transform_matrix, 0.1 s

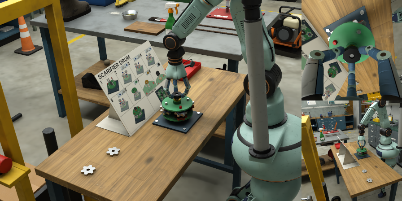R 339 8 134, 0 0 -100, -57 82 0, 36, tips 0 -27 145, 23 13 145, -22 13 145. Base. Camera -364 1314 975, 47 -73 -50, -86 -51 -7
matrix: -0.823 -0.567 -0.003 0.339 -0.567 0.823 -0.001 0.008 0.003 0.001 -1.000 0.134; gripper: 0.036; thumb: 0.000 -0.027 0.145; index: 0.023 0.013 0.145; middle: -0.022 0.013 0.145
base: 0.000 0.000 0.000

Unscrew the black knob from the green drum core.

matrix: -0.437 -0.899 -0.002 0.339 -0.899 0.437 -0.003 0.008 0.003 0.001 -1.000 0.135; gripper: 0.022; thumb: 0.000 -0.014 0.140; index: 0.004 0.003 0.137; middle: -0.004 0.006 0.137
